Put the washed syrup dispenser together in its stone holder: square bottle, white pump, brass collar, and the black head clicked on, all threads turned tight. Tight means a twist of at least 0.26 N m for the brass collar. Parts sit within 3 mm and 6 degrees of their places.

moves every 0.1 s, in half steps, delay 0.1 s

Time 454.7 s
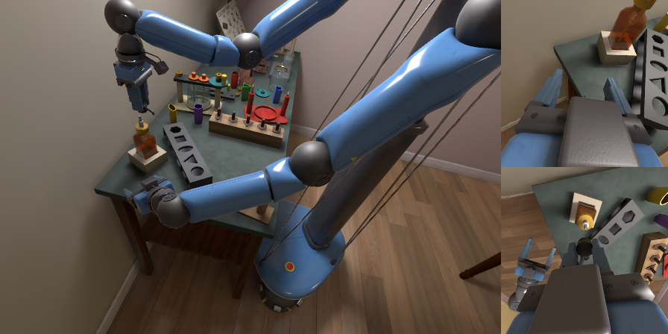C545 R432608409501600501519499598028e505565436 L441647365441551563573499568076e547585344

R493518502499506502500
R500512500
hold
hold
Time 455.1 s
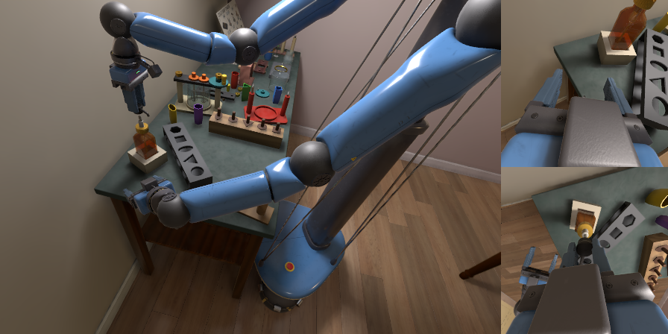C545 R431611410500600500522500598028e505565436 L441647365441551563573499568076e547585344

hold
R501510503
R500518504
R501518503
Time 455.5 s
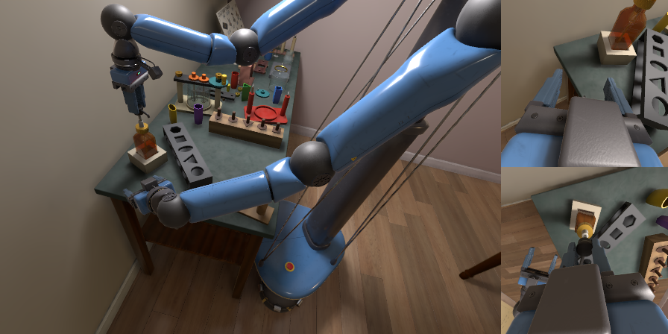C545 R431613410500600500522500598028e505565436 L441647365441551563573499568076e547585344

R500516500
R502518501
R502518501
R502526501
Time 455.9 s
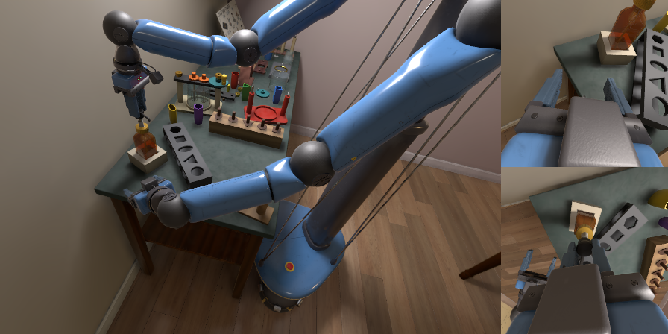C545 R431616410500600500522500598028e506566436 L441647365441551563573500568076e547585344

R502534501
R502538501
R502544501
R502546501500500496500
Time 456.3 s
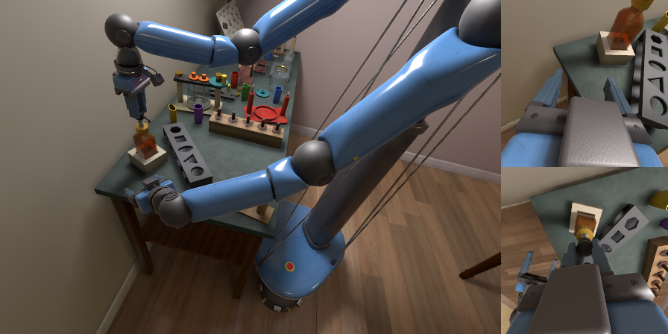C545 R431617410498600500522500598028e506566436 L442647365441550563573500568076e547585344

hold
hold
hold
R502524501
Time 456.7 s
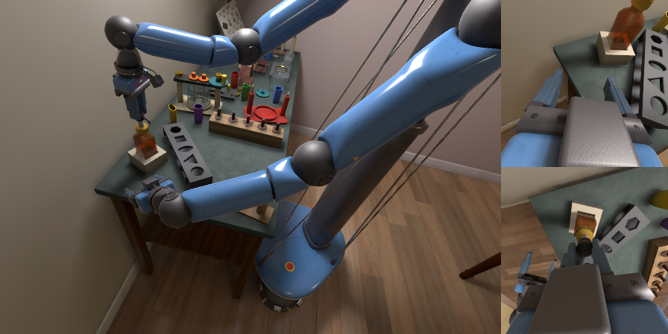C545 R431618410499600500522500598028e505566436 L442647365441550563573500568076e547585344

R502510501
R502498501
R502488501
R502486501
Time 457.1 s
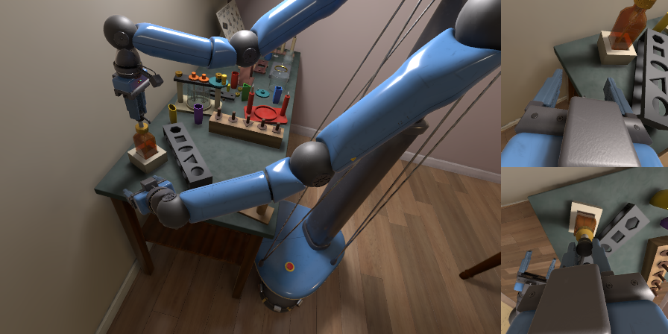C545 R430618410500600500522500598028e506566437 L441648365441551563573499568076e547585344

hold
hold
R502496501
hold
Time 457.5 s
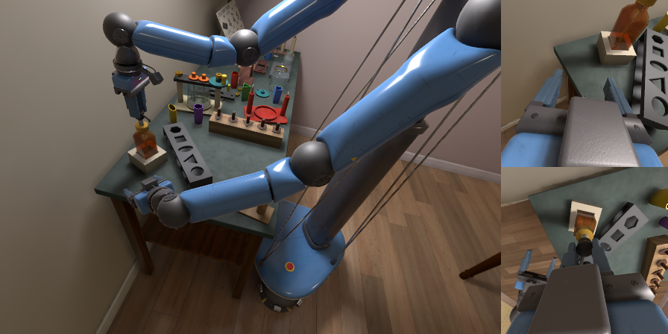C545 R431616410500600500522500598028e506566437 L441647365441551563573500568076e547585344

hold
R500504500
R503508499
R503504499
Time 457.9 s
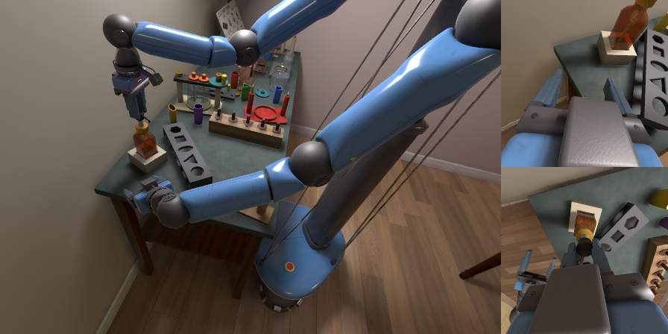C545 R430618410500600500522500598028e506566437 L441647365441551563573499568076e547585344

R502500501500500500516
hold
hold
hold
hold
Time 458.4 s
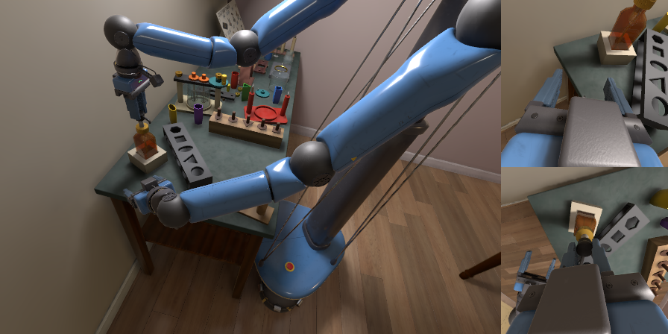C545 R431618410500600500522500598032e506566437 L441647365441551563573499568076e547585344

hold
hold
hold
R500488500500500500540
R502474501500500500540
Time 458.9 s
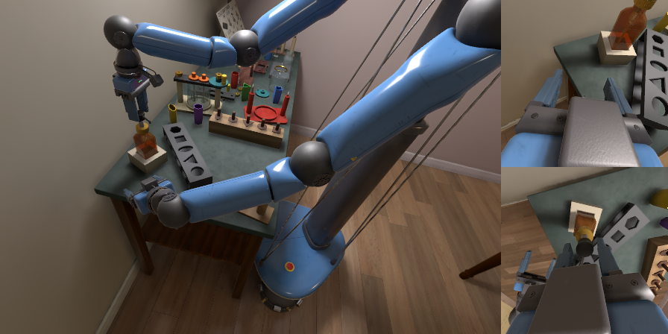C545 R431618410500600500522500598044e506566437 L441647365441551563573499568076e547585344

R507462503498500506536
R518456505496500511500
R531458510492500521500
R542466514492500527500
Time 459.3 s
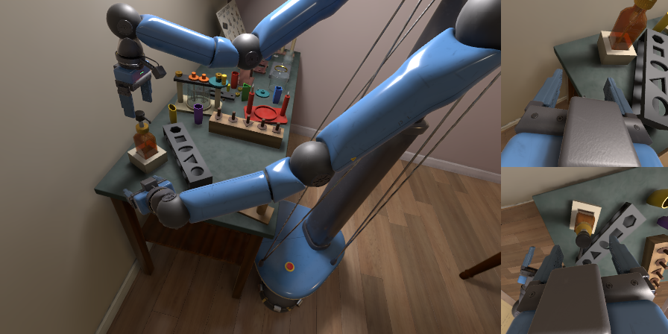C545 R433609411494600497522504597084e512573439 L441647365441551563573499568076e547585344

R547472518491500529500
R545472516489500528500
R536478512491500522500
R522486509494500515500
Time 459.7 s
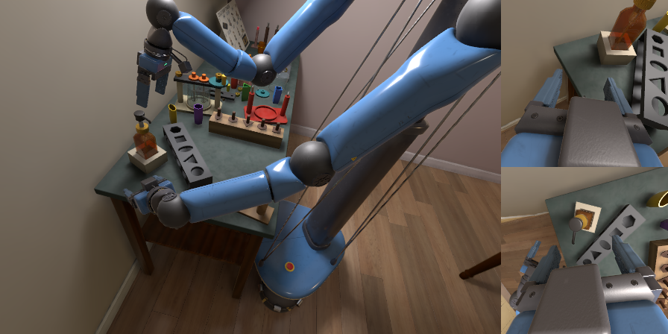C545 R443603415473596490520516597094e526586444 L441647365441551563573499568076e547585344

R509494504
R502498501499500502500
hold
hold
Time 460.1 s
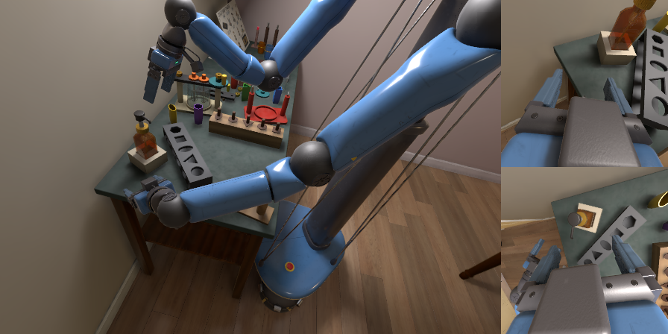C545 R445601415468594488519519596094e528588445 L441647365441551563573499568076e547585344

hold
hold
hold
hold
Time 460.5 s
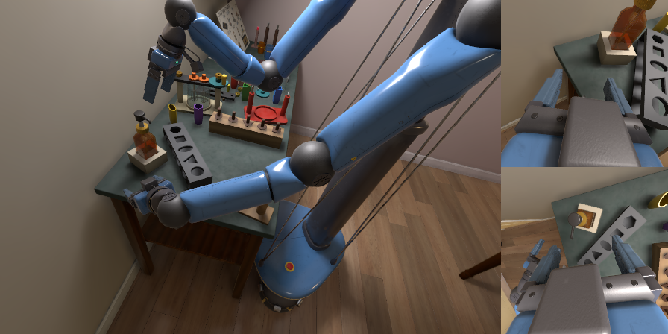C545 R445601415468594488519518596094e528588444 L441647365441551563573500568076e547585344

hold
hold
hold
hold
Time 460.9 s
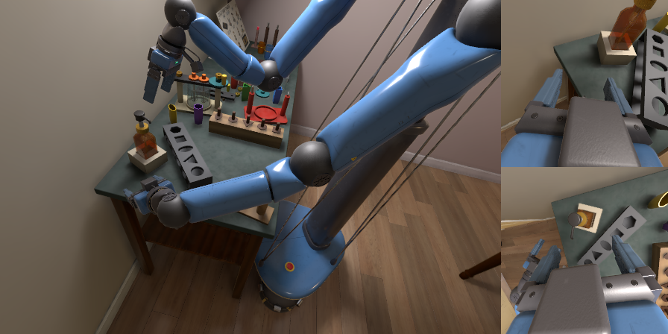C545 R445601415468594488519518596094e528588444 L441647365441551563573499568076e547585344

done
